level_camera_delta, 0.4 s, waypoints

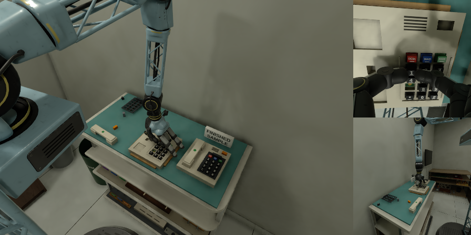R -66 843 720, 7 100 -3, 85 -8 -52, 10, tips 0 -19 158, 30 120 162, 0 14 161, -30 116 164. Base. Camera 896, 2 68 74, 100 -3 0

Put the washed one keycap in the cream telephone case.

R500500500500500500502t500499500i500500500m500501500r500500500 B500500500
